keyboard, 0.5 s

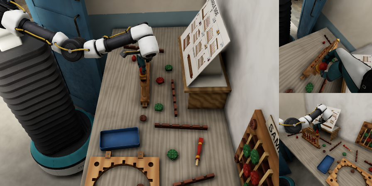R -34 774 886, 0 100 0, -18 0 98, 27, tips 14 24 124, 24 66 125, 6 66 125, -10 42 57, -22 41 52. Base. Camera 1024, -5 73 68, 100 6 0

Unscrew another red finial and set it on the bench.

> f2 s2 e36 thumb 0 1 0
